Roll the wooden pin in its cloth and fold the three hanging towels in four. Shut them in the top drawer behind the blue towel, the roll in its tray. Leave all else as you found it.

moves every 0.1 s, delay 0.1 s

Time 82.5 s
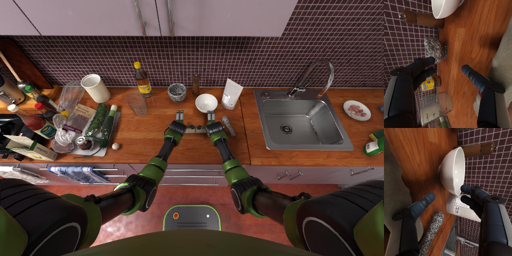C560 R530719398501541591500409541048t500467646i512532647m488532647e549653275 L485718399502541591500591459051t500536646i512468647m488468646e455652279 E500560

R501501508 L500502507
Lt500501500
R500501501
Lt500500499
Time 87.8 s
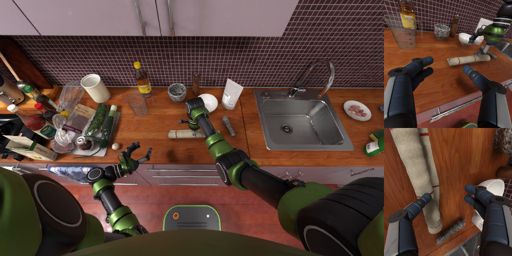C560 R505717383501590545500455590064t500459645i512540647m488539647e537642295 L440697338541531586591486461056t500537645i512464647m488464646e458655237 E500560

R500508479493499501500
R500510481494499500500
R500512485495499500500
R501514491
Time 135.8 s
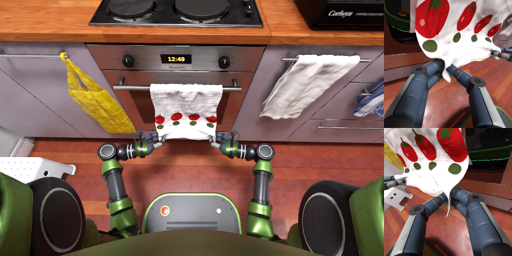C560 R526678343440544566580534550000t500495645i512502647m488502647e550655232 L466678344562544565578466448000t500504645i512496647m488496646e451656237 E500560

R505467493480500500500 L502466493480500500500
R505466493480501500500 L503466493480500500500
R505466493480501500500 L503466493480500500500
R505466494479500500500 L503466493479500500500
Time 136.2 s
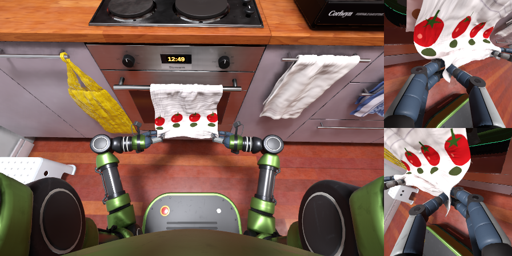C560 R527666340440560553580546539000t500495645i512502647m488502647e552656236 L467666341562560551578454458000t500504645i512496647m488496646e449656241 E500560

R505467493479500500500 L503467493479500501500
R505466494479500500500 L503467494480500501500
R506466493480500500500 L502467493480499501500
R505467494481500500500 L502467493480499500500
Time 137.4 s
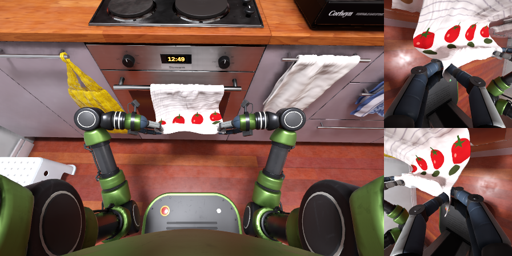C560 R530645335440577521580559514000t500495645i512502647m488502647e557657255 L469645336561577520580442483000t500504645i512495647m488497646e443657257 E500560

L499500500
R500498500 L499498500
R500494500e500494500 L499494500e500494501
R501488500e500488500 L499489500e500488500
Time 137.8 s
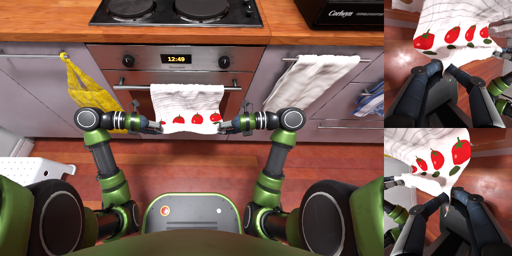C560 R530645335440577521580559514000t500495645i512502647m488502647e557657255 L469645336561577520580442483000t500504645i512495647m488497646e443657257 E500560

R501483499e500482499 L499484500e500482500
R501479499e500478499 L499480499e500478500
R501475499e500476500 L499475499e500475501
R501471500e501474502 L499471499e499474502
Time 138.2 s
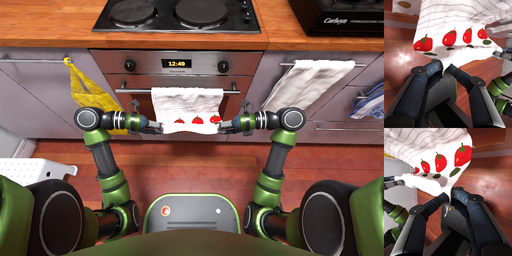C560 R530645335440577521580559514000t500495645i512502647m488502647e557658255 L469645336561577520579442483000t500504645i512495647m488497646e443658257 E500560

R501468500e501474503 L499468500e499473504
R500470500e501473502 L499470500e499473503
R500472499e500473501 L499471500e499473502
R500473499e500473500 L499473500e500473501
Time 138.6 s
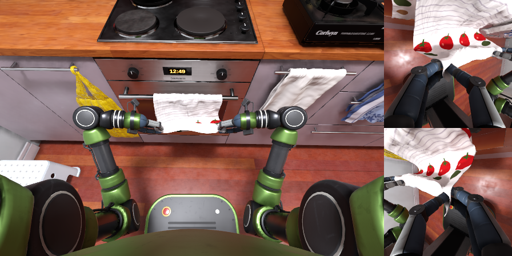C560 R530643335440577522580559514000t500495645i512502647m488502647e557658256 L469643336561577520579442483000t500504645i512495647m488497646e443658258 E500560

R501473499e500473500 L499473500e500473501
R501473499e500473500 L499473500e500473501
R501475500e500473499 L499474500e500473500
R501474500e500473500 L498474500e500473500
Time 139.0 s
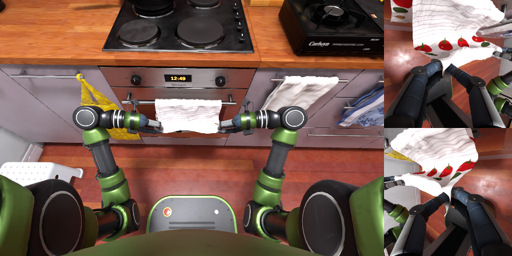C560 R530643335440577521580559514000t500495645i512502647m488502647e557658256 L469643336561577520579442483000t500504645i512495647m488497646e443658258 E500560

R500475499e500473499 L498475499e500473500
R500473499e500474500 L498473499e500473500
R500474499e500474500 L499474499e500474500
R501474499e500474500 L499474500e500474501
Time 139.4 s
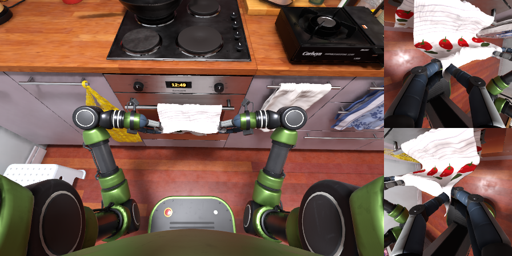C560 R530643335440577521580559514000t500495645i512502647m488502647e557658255 L469643336561577520579442483000t500504645i512495647m488497646e443658258 E500560

R501475500e500474500 L499475500e500474500
R501475500e500474499 L499475500e500474500
R501473499e500474500 L499474500e500474501
R501474499e500474500 L499474500e500474501
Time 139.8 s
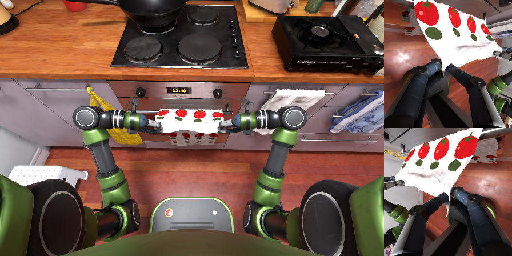C560 R530643335440577522580559514000t500495645i512502647m488502647e557658256 L469643336561577520579442483000t500504645i512495647m488497646e443658258 E500560

R501474499e500474500 L499474500e500474500
R500474499e500474500 L499473499e500474501
R500474499e500474500 L499474499e500474500
R500475499e500474499 L499475499e500474500
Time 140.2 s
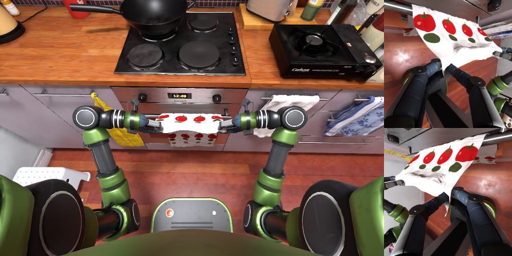C560 R530643335440577521580559514000t500495645i512502647m488502647e557658256 L469643336561577520579442483000t500504645i512495647m488497646e443658258 E500560

R501475500e500474499 L498475500e500474500
R501475500e500474500 L498475500e500474500
R501475499e500474500 L499475500e500474500
R501475499e500474499 L499475499e500474500
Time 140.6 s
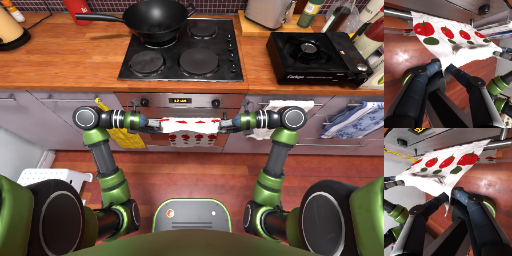C560 R530643335440577522580559514000t500495645i512502647m488502647e557658256 L469643336561577520579442483000t500504645i512495647m488497646e443658258 E500560

R501474499e500474499 L499474499e500474500
R501474499e500474500 L499474499e500474500
R500474499e500474500 L499474500e500474501
R500475499e500474500 L499475500e500474500
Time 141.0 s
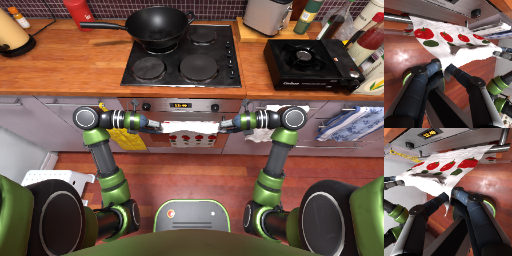C560 R530643335440577522580559514000t500495645i512502647m488502647e557658255 L469643336561577520579442483000t500504645i512495647m488497646e443658258 E500560

R500475499e500474500 L499475500e500474501
R501476499e500474499 L498476499e500474500
R501478499e499474498 L498478499e500474498
R501483499e499476497 L499483499e501476497
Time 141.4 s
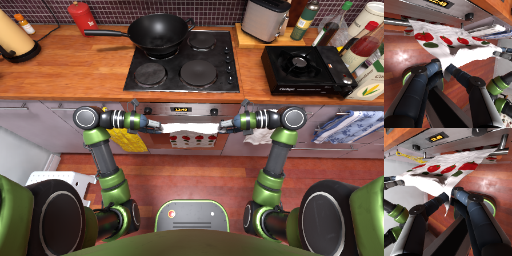C560 R530644335440577522580558514000t500495645i512502647m488502647e557658255 L469644336561577520579442483000t500504645i512495647m488497646e443658258 E500560

R501488499e499483497 L499488500e501483498
R501493499e500490499 L499493500e500490499
hold
hold
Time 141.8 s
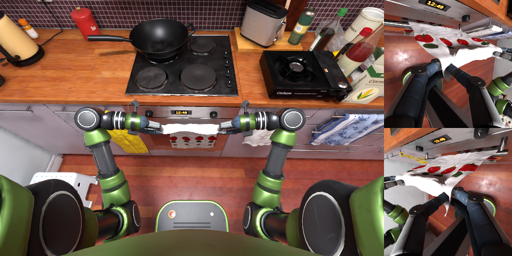C560 R530645335440577521580559514000t500495645i512502647m488502647e557657254 L469645336561577520580442483000t500504645i512495647m488497646e443657257 E500560

hold
L499499499
R500497499 L499497499
R500494499e500494501 L499494499e500494501
R500489500e500489500 L499489499e500489500
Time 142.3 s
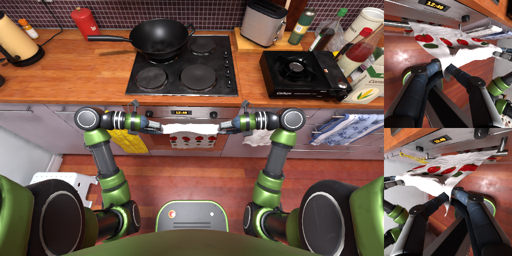C560 R530645335440577521580559514000t500495645i512502647m488502647e557657254 L469645336561577520580442483000t500504645i512495647m488497646e443657257 E500560

R501484500e500483500 L499484499e500483500
R501479499e500479500 L499480499e500479500
R501475499e500476501 L499475499e500476501
R501470499e501474502 L499471499e499474503
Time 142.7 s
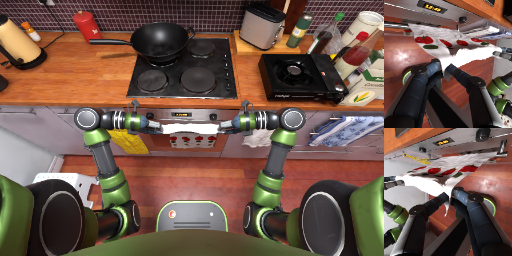C560 R530645335440577521580559514000t500495645i512502647m488502647e557658255 L469645336561577520580442483000t500504645i512495647m488497646e443658257 E500560

R501468499e501473503 L499468499e499473504
R501469499e501473503 L499469500e499473503
R500471499e500473501 L498471500e499473502
R500473499e500473500 L498473499e500473501
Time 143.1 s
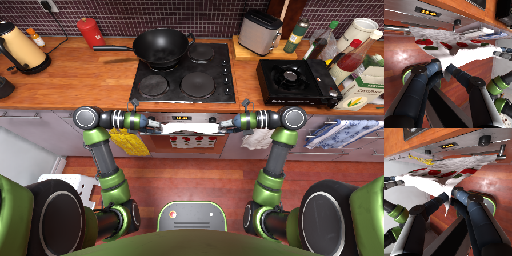C560 R531643335440577521580558514000t500495645i512502647m488502647e557658255 L469643336561577520579442483000t500504645i512495647m488497646e443658258 E500560

R500473499e500473500 L498474499e500473500
R501473499e500473500 L499473499e500473500
R501473499e500473500 L499473500e500473501
R501474499e500473500 L499473500e500473501
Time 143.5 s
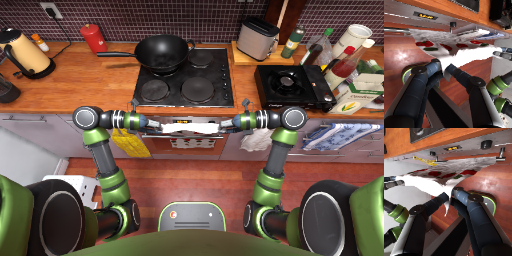C560 R530643335440577521580559514000t500495645i512502647m488502647e557658255 L469643336561577520579442483000t500504645i512495647m488497646e443658258 E500560

R501473499e500473500 L499473500e500473501
R501474499e500473500 L499474499e500473500
R501474499e500473500 L499474499e500473500
R500473499e500473500 L499473499e500473501
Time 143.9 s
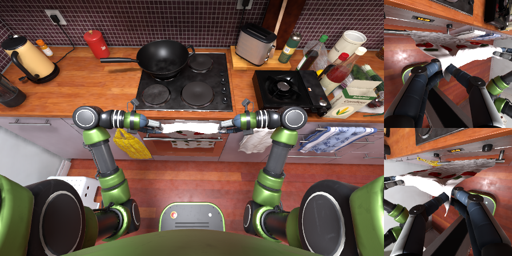C560 R530643335440577521580559514000t500495645i512502647m488502647e557658255 L469643336561577520579442483000t500504645i512495647m488497646e443658258 E500560

R500474499e500473500 L499473499e500473501
R500474499e500473500 L499474499e500473500
R501474499e500473500 L499474499e500473501
R501474499e500473500 L499474499e500473500
